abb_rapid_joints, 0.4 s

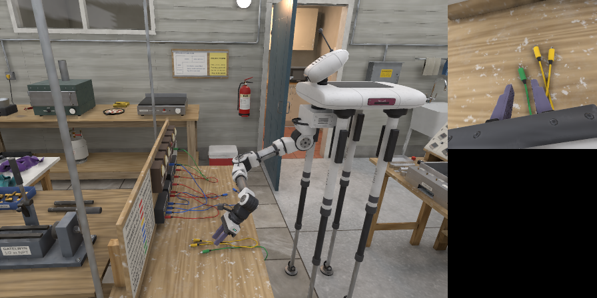R joints 1 69 -91 92 -150 86 87, 741 412 65, 64 9 -77, 11 -99 -2, 32. Torso joints 675. Base. Camera 806 1383 889, -9 -92 -37, -100 9 1
MoveAbsJ [0.7,69.4,-90.8,92.2,-150.4,86.0,87.4], vmax, fine, tool0;
g_MoveTo 31.6;
Set_torso [675.2];
Set_base [0.0,0.0,0.0];

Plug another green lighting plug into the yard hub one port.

MoveAbsJ [1.8,69.0,-91.9,89.0,-150.3,79.3,82.6], vmax, fine, tool0;
Set_base [0.1,0.0,0.0];
